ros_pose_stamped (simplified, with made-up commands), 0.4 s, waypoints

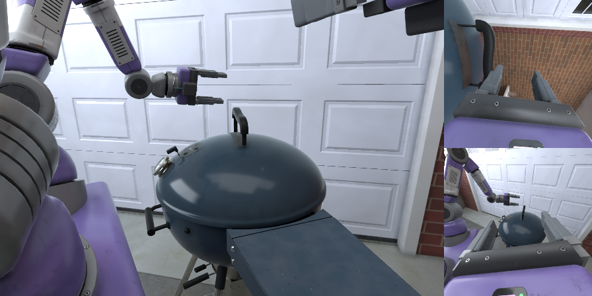R 380 -197 1099, 21 97 -9, 96 -19 20, 94. L 489 319 955, 98 -15 -12, 10 -15 98, 62. Camera 115 -429 1050, 43 85 -31, 89 -46 -3
right_pose: {position: {x: 0.3796, y: -0.1973, z: 1.0987}, orientation: {x: -0.524, y: -0.520, z: -0.564, w: 0.369}}
right_gripper: {position: 0.0940}
left_pose: {position: {x: 0.4895, y: 0.3192, z: 0.9553}, orientation: {x: 0.602, y: 0.447, z: 0.463, w: 0.473}}
left_gripper: {position: 0.0624}

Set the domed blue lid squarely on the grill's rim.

right_pose: {position: {x: 0.3798, y: -0.1973, z: 1.0988}, orientation: {x: -0.524, y: -0.520, z: -0.564, w: 0.369}}
left_pose: {position: {x: 0.4888, y: 0.3193, z: 0.9585}, orientation: {x: 0.602, y: 0.447, z: 0.463, w: 0.473}}
